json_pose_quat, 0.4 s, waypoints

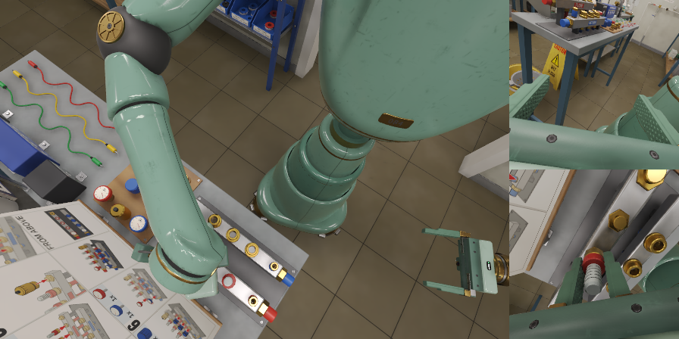R 479 -276 122, 1 1 -100, -92 -40 -1, 26. L 327 215 54, 7 -97 -21, -99 -8 6, 110. Base. Camera 484 -210 673, -38 -5 -92, -26 96 6
{"right": {"position": [0.479, -0.276, 0.122], "rotation": [0.006, -0.836, 0.549, -0.002], "gripper": 0.026}, "left": {"position": [0.327, 0.215, 0.054], "rotation": [0.442, 0.586, -0.514, 0.444], "gripper": 0.110}, "base": [0.000, 0.000, 0.000]}

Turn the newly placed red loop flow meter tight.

{"right": {"position": [0.479, -0.277, 0.122], "rotation": [0.006, -0.485, 0.875, 0.001], "gripper": 0.000}, "left": {"position": [0.326, 0.215, 0.054]}}
